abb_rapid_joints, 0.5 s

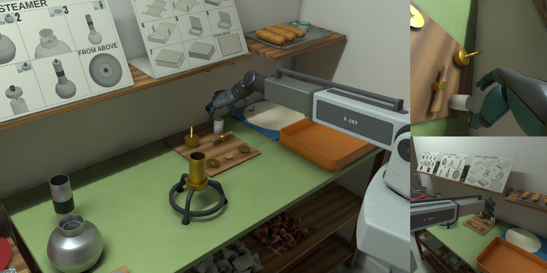R joints 23 80 205 32 -44 -89, 809 -261 910, 31 -37 -87, 77 64 0, 60, tips 14 10 122, 24 85 123, 6 85 123, -8 31 78, -18 32 70. Torso joints 706. Base. Camera 21 998 1709, 48 -71 -52, -82 -58 3
MoveAbsJ [23.4,80.5,205.0,31.6,-43.5,-89.0], vmax, fine, tool0;
g_MoveTo 59.8;
Set_thumb [14.4,10.0,121.6];
Set_index [23.7,84.7,122.9];
Set_middle [6.5,85.0,122.7];
Set_ring [-8.5,31.2,77.9];
Set_little [-18.3,32.3,69.8];
Set_torso [706.0];
Set_base [0.0,0.0,0.0];

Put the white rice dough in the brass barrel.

MoveAbsJ [23.6,78.7,218.7,32.7,-42.2,-90.6], vmax, fine, tool0;
g_MoveTo 54.6;
Set_thumb [15.4,13.0,121.6];
Set_index [23.7,81.7,122.9];
Set_middle [6.5,83.0,122.7];
Set_ring [-8.5,31.1,77.6];
Set_little [-17.7,32.5,69.7];
Set_base [0.0,-0.1,0.0];
